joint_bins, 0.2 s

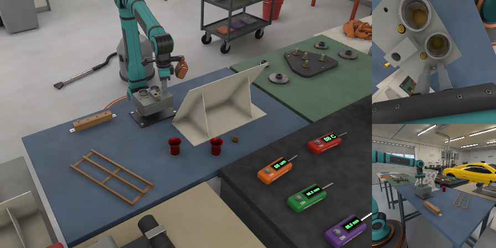R joints -15 -13 111 0 81 -76, 510 115 128, 1 0 -100, -100 -1 -1, 17. Base. Camera 1912 -6 1030, -77 12 -62, 16 99 0

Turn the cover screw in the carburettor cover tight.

128 129 127 128 129 47 39 128 128 128
